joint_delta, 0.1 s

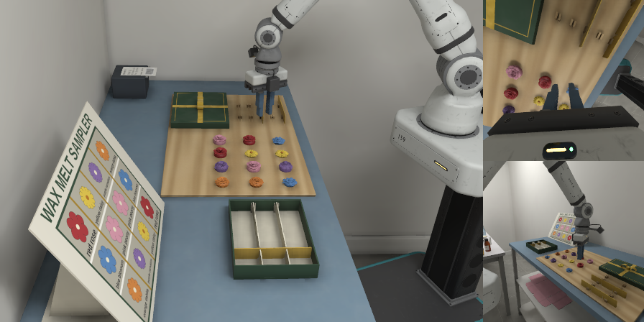R joints 31 33 109 0 39 53, 496 -258 93, -1 0 -100, -99 -11 1, 20. Torso joints 534. Base. Camera 1107 925 721, -36 -78 -51, -92 40 4

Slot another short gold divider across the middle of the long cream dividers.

R560510481500509510500 B500500500
